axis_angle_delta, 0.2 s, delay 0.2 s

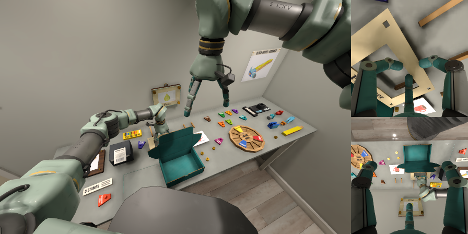R 454 -13 465, 0 0 -100, 0 100 0, 142, tips 0 -82 147, 71 41 147, -71 41 147. L 596 194 38, 1 0 -100, 86 51 0, 34, tips 0 30 134, 19 -13 132, -19 -12 132. Base. Camera 110 16 694, 73 13 -67, 17 -98 0

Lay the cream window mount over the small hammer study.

left position: -0.1 0.0 0.9; rotation: -0.06 0.97 0.23 0.2; gripper: 1.9; thumb: 0.0 -0.6 -0.3; index: -0.4 0.4 -0.3; middle: 0.4 0.4 -0.3
base: 0.0 0.0 0.0
